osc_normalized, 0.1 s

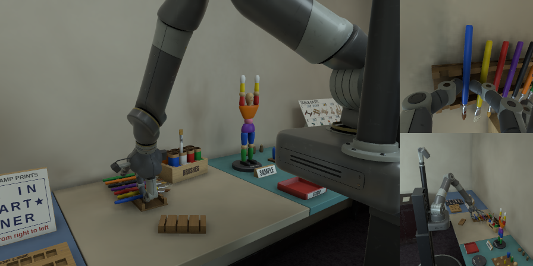R 519 358 35, 37 -5 -93, 93 10 36, 8, tips 0 -18 176, 30 114 165, 0 14 178, -30 110 169. Base. Camera -312 593 403, 87 -45 -20, -46 -89 0

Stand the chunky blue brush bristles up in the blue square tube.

[0.000, -0.035, 0.003, 0.000, 0.000, 0.000, 1.00, 0.000, 0.000, 0.000, 0.000, -0.013, 0.010, 0.000, 0.000, 0.000, 0.000, 0.000, 0.000, 0.000, 0.000, 0.000]
